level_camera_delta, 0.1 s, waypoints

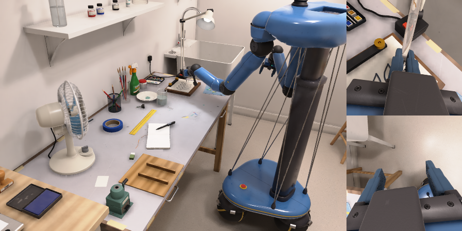R 713 799 2123, -7 90 43, 97 16 -19, 80. L 112 822 2104, -25 52 81, 96 0 29, 10. Base. Camera 1660, 1 48 87, 100 -2 0

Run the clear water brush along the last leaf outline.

R500500500500500500500 L506501509500509500490 B500500500
